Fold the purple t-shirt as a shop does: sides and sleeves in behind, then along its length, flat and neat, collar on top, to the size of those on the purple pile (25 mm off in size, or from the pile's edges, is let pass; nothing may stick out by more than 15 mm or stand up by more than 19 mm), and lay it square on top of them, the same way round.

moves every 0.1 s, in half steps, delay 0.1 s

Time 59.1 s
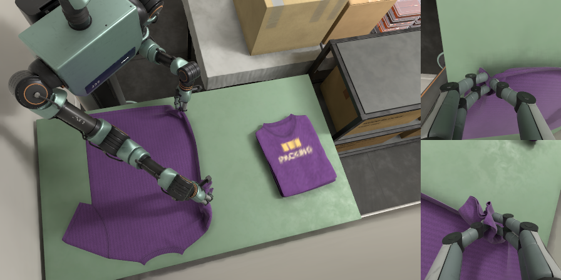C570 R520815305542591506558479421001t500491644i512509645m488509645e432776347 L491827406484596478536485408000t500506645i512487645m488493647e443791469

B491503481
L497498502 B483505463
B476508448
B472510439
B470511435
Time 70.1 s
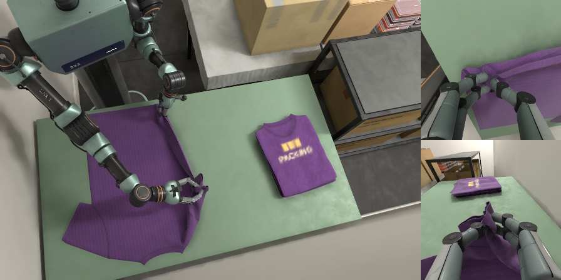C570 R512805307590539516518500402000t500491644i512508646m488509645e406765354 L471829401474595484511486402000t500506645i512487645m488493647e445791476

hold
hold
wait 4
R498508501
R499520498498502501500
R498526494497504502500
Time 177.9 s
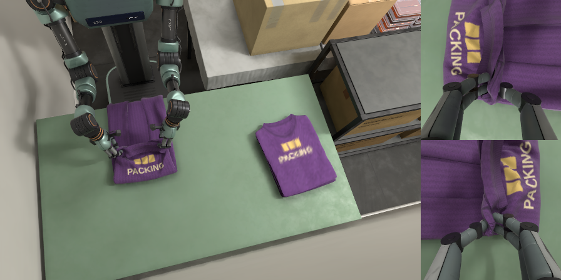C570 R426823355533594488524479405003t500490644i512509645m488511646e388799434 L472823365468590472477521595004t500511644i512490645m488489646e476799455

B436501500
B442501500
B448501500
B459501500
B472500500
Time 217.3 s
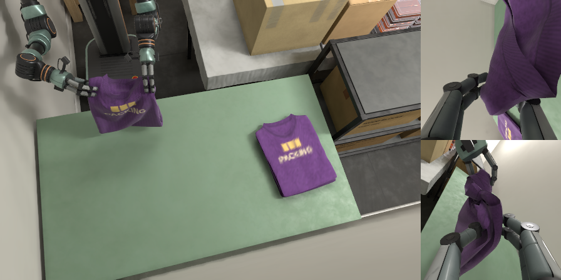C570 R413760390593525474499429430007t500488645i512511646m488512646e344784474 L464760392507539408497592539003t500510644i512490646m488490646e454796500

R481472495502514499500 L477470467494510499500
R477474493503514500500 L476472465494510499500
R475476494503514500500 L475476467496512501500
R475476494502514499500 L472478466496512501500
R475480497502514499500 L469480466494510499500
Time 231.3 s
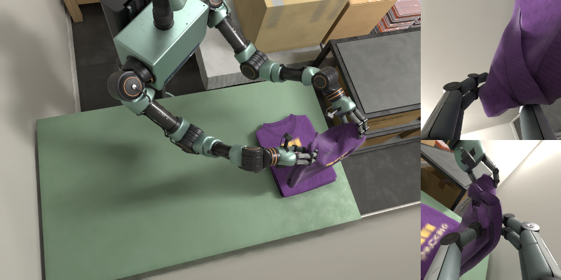C570 R608750329595526517530432434007t500487645i512511646m488511645e503786354 L655750348556525421486597520003t500510644i512490646m488489646e569778435

R502502483 L501502482496500498500
R502502483 L502502483
R502502483 L502502483498498497500
R501502482500502500500 L503502480495498496500
R501502482 L501502479
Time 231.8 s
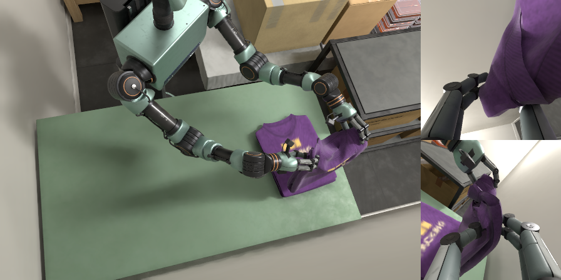C570 R609752324595526516530432433007t500487645i512511646m488511645e502785351 L656752343557521420488598518003t500510644i512490646m488489646e568777433

R501504482 L503502480496500498500
R504504482 L503504480498498497500
R504504482500502500500 L503506480498498497500
R504504482 L503504480496498498500
R501504482 L504504482496498498500
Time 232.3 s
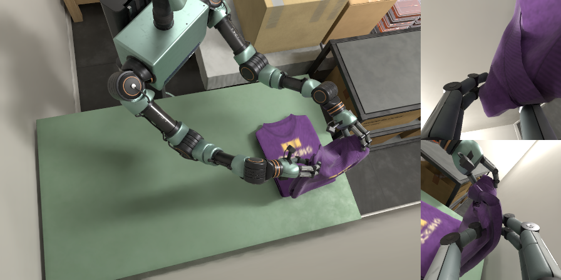C570 R611753320595526515529432433007t500487645i512511646m488511645e502784348 L658753338558518420490598515003t500510644i512490646m488489646e568775431

R501504482 L503506480
R504506482 L503506480498500497500
R504508482499502498500 L504506482498500497500
R502508483 L504506485496498498500
R502506486 L504508485
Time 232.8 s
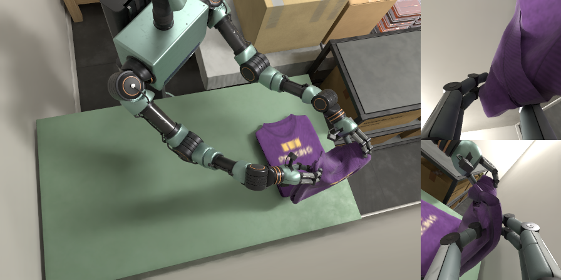C570 R612756314596525514528432433007t500487645i512511646m488511646e501782345 L659755331559515420491599512003t500510644i512490646m488489646e568771428

R502506486 L501508484498498497500
R504506485 L501506484
R504508485 L502508486497498500500
R503506488500502500500 L503506488497498500500
R502508489 L502506489
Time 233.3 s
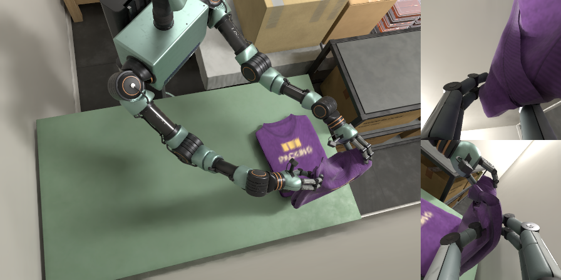C570 R614758309596525514528432433007t500487645i512511646m488511645e501781343 L661758327560512421492599510003t500510644i512490646m488489646e568767426

R500506490 L500506490499500498500
R500506490 L500506490499498498500
R501504492 L500504493499498498500
R501502494 L499502496
R499500498 L499500498
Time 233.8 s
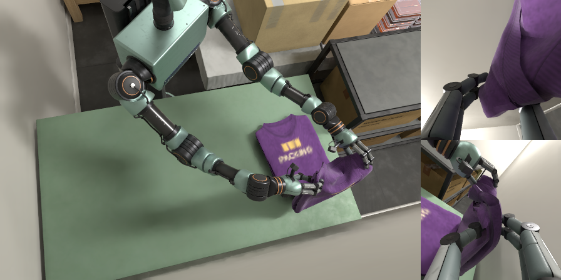C570 R614761306596526513528432432007t500487645i512511646m488511646e500780341 L662761323561511422493599509003t500510644i512490646m488489646e569763425

R498498501 L497496502
hold
hold
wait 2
R499496506 L496496505
L495494506
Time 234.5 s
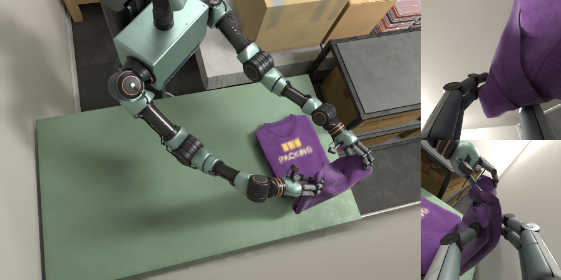C570 R614761305596525513528432432007t500487645i512511646m488511646e500780341 L662761323561511422493599509003t500510644i512490646m488489646e569763424

hold
hold
hold
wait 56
R498500507 L496498508500502500500
R497502510 L494502512501502502500
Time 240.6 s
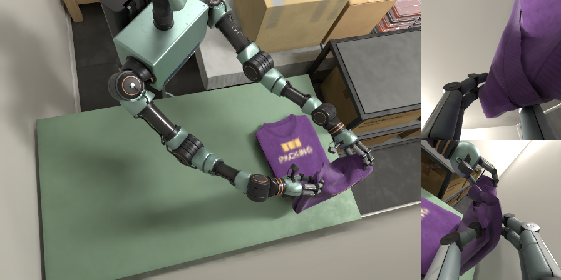C570 R615761306596525513528432432007t500487645i512511646m488511645e500780342 L662761323561511422493599509003t500510644i512490646m488489646e569763425

R495504514500498500500 L494504515502504503500
R494504515 L494504515504504502500
R494506515 L494504515504504502500
R494506515500498497500 L492504516504504502500
R494506515 L493504518502504503500
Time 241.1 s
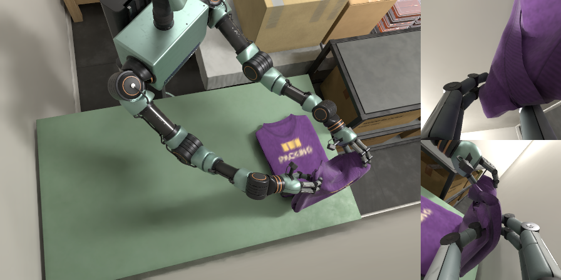C570 R614762309596526514528432433007t500487645i512511646m488511645e500782343 L661762326559514420492599512003t500510644i512490646m488489646e569766426

R495508516 L493508518502504503500
R493510518499498498500 L492508519504502502500
R493510518500498497500 L492510519505500504500
R493510518500498497500 L492510519505500504500
R493512518 L493508518504502502500
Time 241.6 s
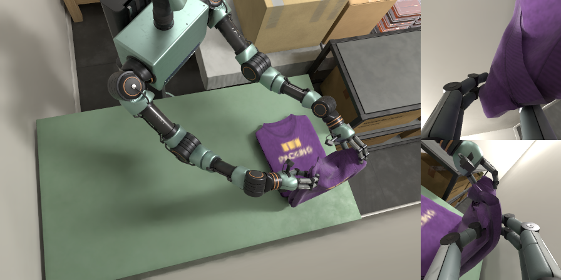C570 R613766313596523516528431433007t500487645i512511646m488511645e498787346 L660766330556520420489598516003t500510644i512490646m488489646e568772429

R493510518499498498500 L493510518502502503500
R492512519499496498500 L493510518502500503500
R493512518 L492512519504500502500
R493514518500498497500 L492512519504502502500
R493514518499498496500 L492512519504502502500
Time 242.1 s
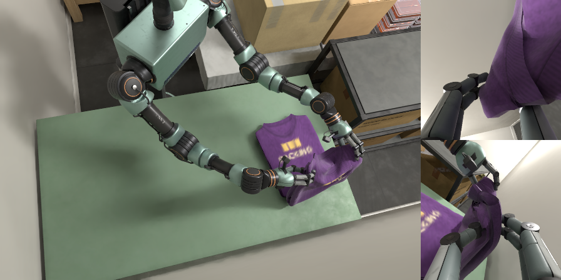C570 R612769317596522518528431434007t500487645i512511646m488511645e496790349 L659769335555524420487597520003t500510644i512490646m488489646e567776432

R492512516498496497500 L493512518
R492512516 L492512516501500502500
R492512516498498497500 L494510515502500503500
R492512516498498497500 L494512515
R494512515 L494510515503500500500
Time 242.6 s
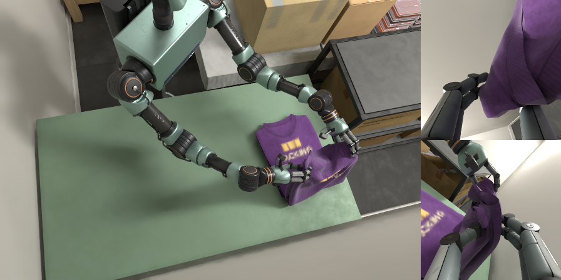C570 R610774321596520519527429435007t500487645i512511646m488511645e494794352 L657773339554527420485596522003t500510644i512490646m488489646e566780434

R495510514499496498500 L492512513
R494510512 L492510513501500502500
R493510510499498496500 L493510510501500502500
R493508510499498496500 L494506509
R494508509499498498500 L494506509
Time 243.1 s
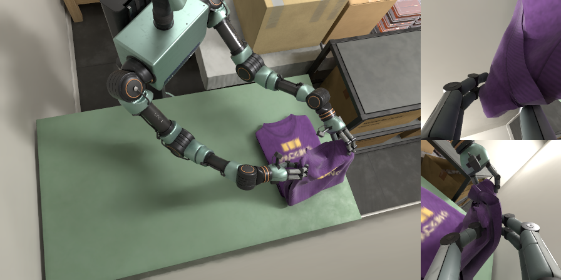C570 R609777324596518521527428437007t500487645i512511646m488511645e492796355 L656777341554529421484596524003t500510644i512490646m488489646e565783436

R496506508 L494506509
hold
hold
R497498502
hold
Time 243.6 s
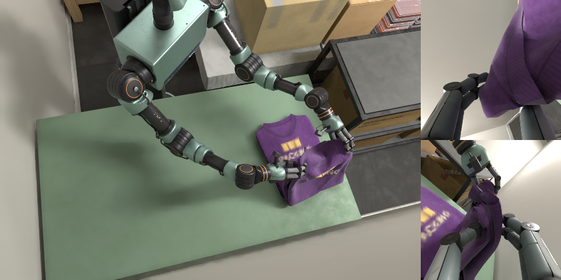C570 R609778325596517522528427437007t500487645i512511646m488511645e492797355 L656778343554529421484596524003t500510644i512490646m488489646e564784436

hold
hold
L498498501
hold
L498498501
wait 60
R496500505499498498500 L496500505501500502500
R496504508498498497500 L494504509
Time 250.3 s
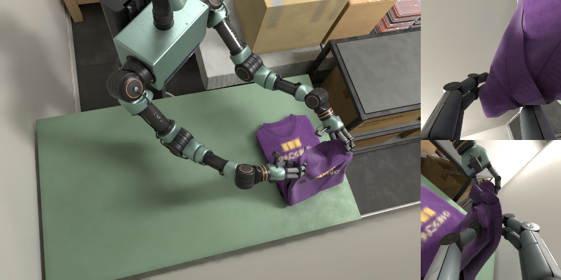C570 R609779326596517522528427438007t500487645i512511646m488511645e491797355 L656778343553529421484596524003t500510644i512490646m488489646e564784437

R494508512498498497500 L494508512
R492510513498498497500 L494510515
R494510515498496497500 L494510515500498500500
R494510515498496497500 L494510515
R492512516498496497500 L492512516
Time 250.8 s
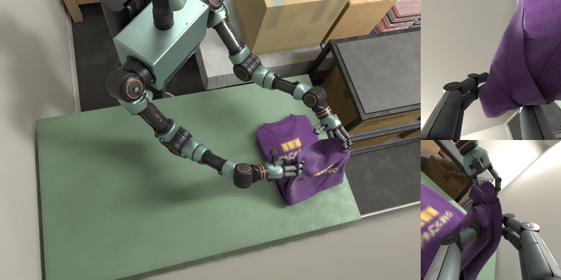C570 R608781328596515524527425440007t500487645i512511646m488511645e490799357 L655781346554530421483595524003t500510644i512490646m488490646e563787438

R492514516496496498500 L493512518503498500500
R492514519496496498500 L492514519
R493514520498496497500 L490512517
R493516520498496497500 L492514519500498500500
R492514519496496495500 L492514519
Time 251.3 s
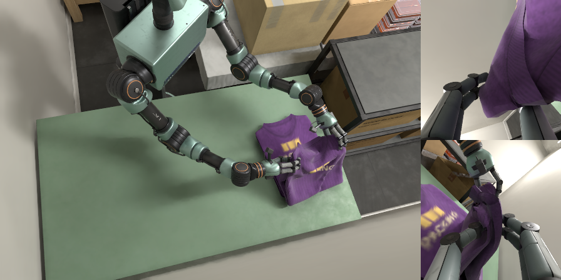C570 R606786333595514527527423442007t500487645i512511646m488511645e488801360 L653785350555531422482595526003t500510644i512490646m488490646e561791441

R492516519496496495500 L492516519501498502500
R490518520498494497500 L490516520
R492516519498494497500 L492514519500498500500
R492516519496496495500 L491518522
R492516519496496495500 L493516520501498502500
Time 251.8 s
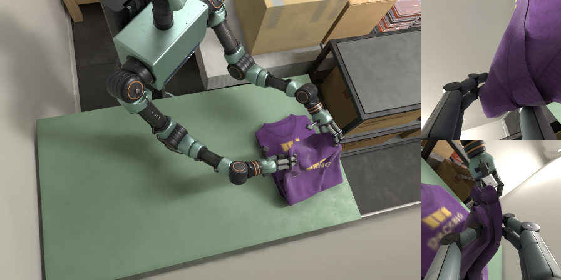C570 R604791338595511531527420446007t500487645i512511646m488511645e485804364 L651791355556532423481595526003t500510644i512490646m488490646e558796445

R492516519498496497500 L493516520
R492516519498496497500 L492512519
R492516519498496497500 L490516517500498500500
R492512519496496495500 L492512516500498500500
R493514518496496498500 L492514516
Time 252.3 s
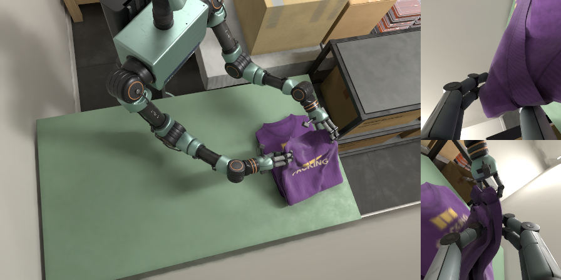C570 R603795343594509534526418449007t500487645i512511646m488511646e483806367 L650795360557533425480594526003t500510644i512490646m488490646e555800449

R492514516496496498500 L493514518503498500500
R494512515498496497500 L492512516
R494510515498496497500 L494510515
R494510512498496497500 L494508512
R494508512 L494506512500498500500
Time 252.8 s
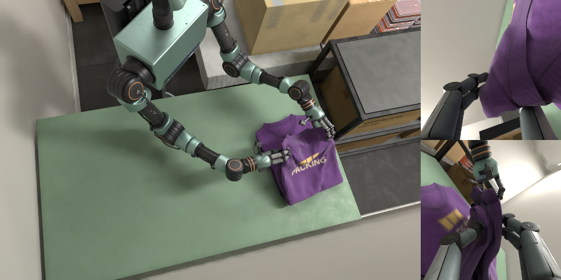C570 R601799347593507537526416452007t500487645i512511646m488511646e482807369 L649799364557534425480594527003t500510644i512490646m488490646e553802452

R494508509499498498500 L494508509
L496504505
R497500502
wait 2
R498496501 L497496502
hold
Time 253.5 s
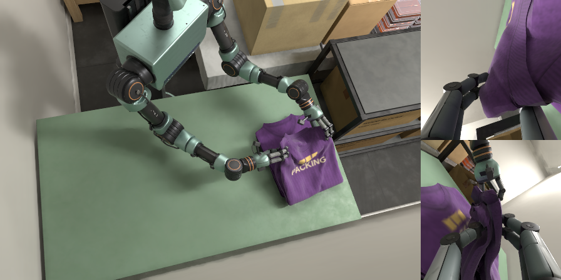C570 R601801348592507537525416453007t500487645i512511646m488511645e481808370 L648800365558534426479594527003t500510644i512490646m488490646e552803453

hold
R498496501
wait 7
R499498498 L499498498 B500500501
R497498492500502500500 L498498491500502500500 B500500503
R495498486 L498498484 B498499506
R492498483499504498500 L496496475500504500500 B496498509
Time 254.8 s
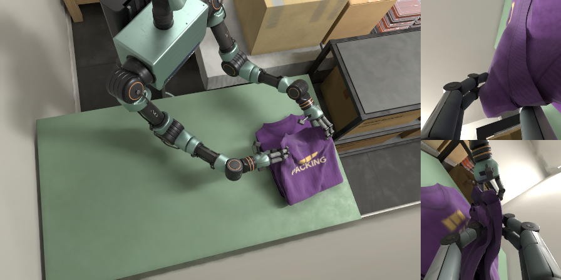C570 R601800347593507537525416453007t500487645i512511646m488511646e481808369 L649800365558534426479594527003t500510644i512490646m488490646e552802453

R490496477499506498500 L494496469500506500500 B495497512
R488496471500506500500 L492496463500506500500 B494496515
R490498467500506500500 L493496455500506500500 B494496517
R489498463500508500500 L494498449500508500500 B493496520
R487498460500510500500 L493496445500510500500 B492495521
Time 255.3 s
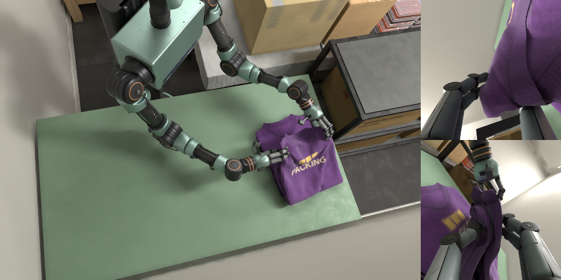C570 R601800347593507537525415453007t500487645i512511646m488511645e480808367 L648800365558534426479594527003t500510644i512490646m488490646e550799451

R487498460500510500500 L493498445500510500500 B491495522
R486496458500510500500 L491496442500510500500 B491495523
R486496455500510500500 L492496440500508500500 B491495523
R487498457500510500500 L494498442500508500500 B491495522
R489500458499508498500 L494498442500510500500 B492495522
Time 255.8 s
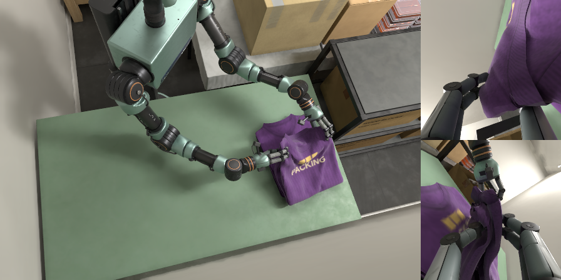C570 R601800347593507537525416453007t500487645i512511646m488511646e476808362 L648800364558534426479594527003t500510644i512490646m488490646e547790449

R488498461499508498500 L493496448500508500500 B492495521
R491498464500508500500 L494496452500508500500 B493495520
R490498470500508500500 L493498458500508500500 B493496517
R491498474500506500500 L495496466500506500500 B494497515
R491498479500504500500 L495498474500504500500 B496498512
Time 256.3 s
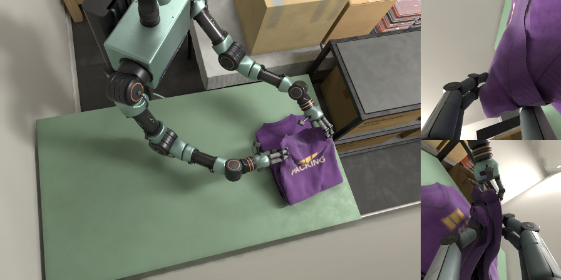C570 R601800347593507537525415453007t500487645i512511646m488511646e475808358 L648800364557535426479594528003t500510644i512490646m488490646e546782449

R494496485500504500500 L497496480 B497498509
R498498491 L498498487500502500500 B498499506
R498498497
hold
hold
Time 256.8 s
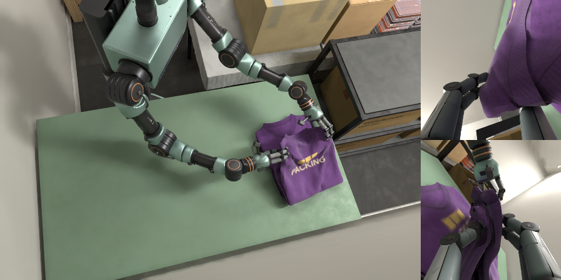C570 R601800347593507537525415453007t500487645i512511646m488511646e474808357 L648800364558535426479594527003t500510644i512490646m488490646e546779450

hold
hold
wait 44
R496500505 L495498506
R494502509498500501500 L493502510501500502500
R495504514 L494504515502502503500
